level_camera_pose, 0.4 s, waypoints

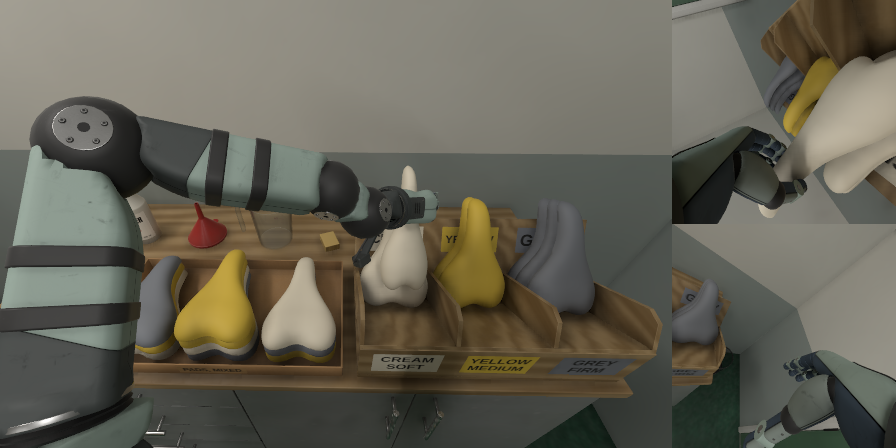R 531 206 117, 1 100 0, 74 -1 67, 81, tips 13 -10 103, 18 89 104, 3 90 105, -11 90 102. L 139 358 459, 3 50 86, -100 -2 4, 28, tips 13 -19 104, 17 -60 105, 4 -60 105, -10 -59 101. Base. Head 23 41. Camera 1547, 0 66 75, 100 0 0
R633552279501600500574499567081t500500500i500500500m500500500r500500500 L535589365503550586400498504028t500500500i500500500m500500500r500500500 B500500500 E500500

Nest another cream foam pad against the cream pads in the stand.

L534605361502551586400498504013t501487497i500507498m500503499r500502500
